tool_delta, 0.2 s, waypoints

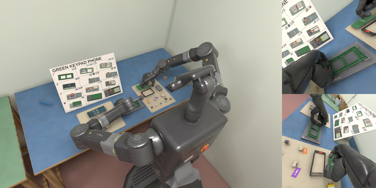R 129 969 945, 0 100 0, -98 0 -20, 13, tips 17 28 106, 18 67 108, 6 44 74, -10 40 66, -22 39 60. L -33 1009 760, 6 100 6, 55 2 -83, 5, tips 18 -32 107, 19 -60 108, 6 -45 66, -10 -41 59, -22 -40 54. Base. Camera 1015, 6 74 67, 100 -9 0

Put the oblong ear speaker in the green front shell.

R500500500500500500499t500500500i500500500m500500500r500500499l500500500 L500500500500500500498t500499500i500501500m500500500r500500500l501500501 B500500500
